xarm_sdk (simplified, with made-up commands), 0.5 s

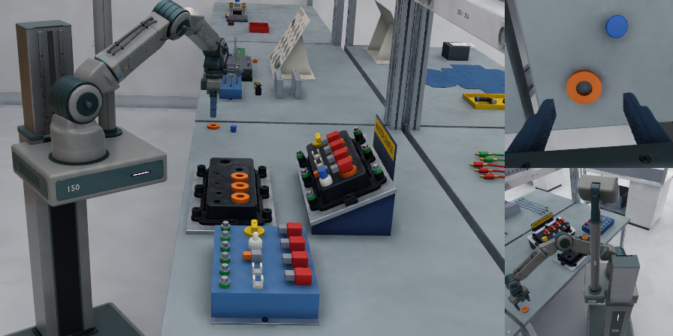R -176 600 65, 0 -1 -100, 83 -56 1, 68. Base. Camera 1840 -727 780, -75 56 -36, 59 81 3
arm.set_servo_cartesian([-176.1, 600.0, 64.6, 179.6, 0.3, 55.7])
arm.set_gripper_position(528)
base.move(0.0, 0.0, 0.0)

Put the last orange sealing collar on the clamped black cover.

arm.set_servo_cartesian([-181.6, 603.3, 41.4, 180.0, 0.0, 55.7])
